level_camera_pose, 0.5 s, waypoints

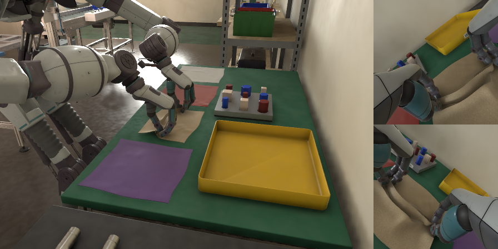R -88 483 877, 0 100 -1, 100 0 -9, 0, tips 23 55 151, 29 76 153, 3 63 154. L -27 483 1060, 1 100 0, -93 0 36, 0, tips 24 -53 150, 32 -71 154, 6 -65 151. Base. Camera 1303, 0 47 88, 100 0 0
R478621469500600499600500491000t500500500i500500500m500500500 L493621515501600500407500536000t500500500i500500500m500500500 B500500500

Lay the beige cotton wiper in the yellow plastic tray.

R478620470499600500600501491000t503530485i500483494m504486493 L493620515500600500407500536000t503471487i498525489m500507498
